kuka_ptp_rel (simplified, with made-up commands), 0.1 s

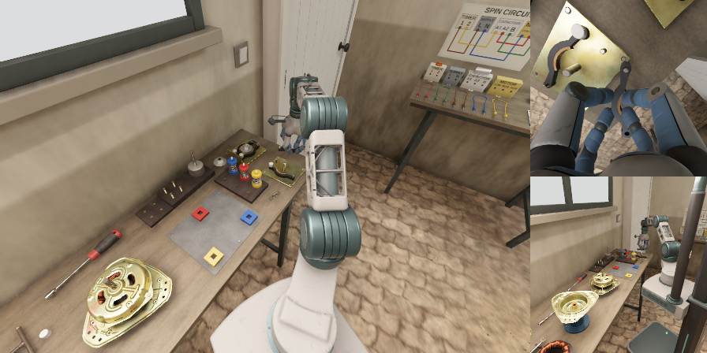R joints 51 -24 43 66 -2 72 44, 599 -346 916, -1 1 -100, 34 -94 -1, 21, tips 0 -21 157, 18 0 156, 0 19 155, -22 0 157. Torso joints 558. Base. Camera 10 124 1531, 60 -34 -73, -49 -87 0

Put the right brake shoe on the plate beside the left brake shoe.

PTP_REL {A1 1.78, A2 -2.94, A3 -0.23, A4 -0.21, A5 1.18, A6 0.20, A7 -8.53}
GRIP(6.0)
